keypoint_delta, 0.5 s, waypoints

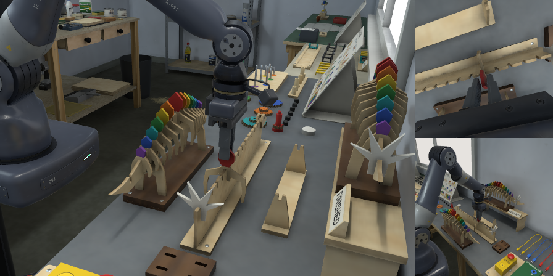R 52 361 727, 0 100 0, -35 0 -94, 15. Base. Camera 491, 2 42 91, 100 -4 0

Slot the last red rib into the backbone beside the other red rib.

R499501499497501490506501514 B500500500
